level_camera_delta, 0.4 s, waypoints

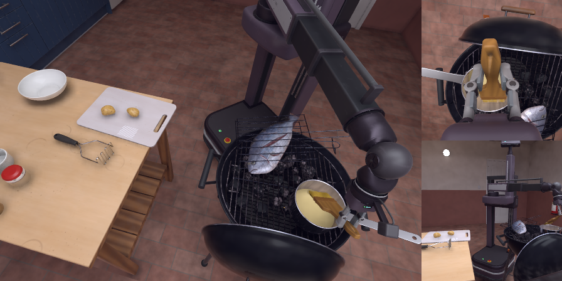R 366 544 163, -2 94 -35, -100 0 7, 20. Camera 849, 5 81 59, 100 -6 0

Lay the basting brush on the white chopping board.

R462500533501488507480
